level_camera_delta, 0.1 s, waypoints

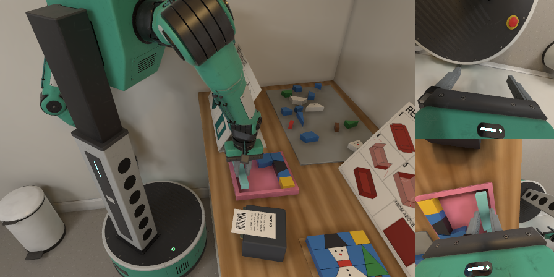R 82 666 631, -1 100 0, -100 -1 -10, 23. L -520 1126 1123, 0 100 -1, -99 0 -11, 110. Base. Camera 1593, -3 63 77, 100 5 0

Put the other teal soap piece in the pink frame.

R499518500500501500494 L501500500500500500500 B500500500
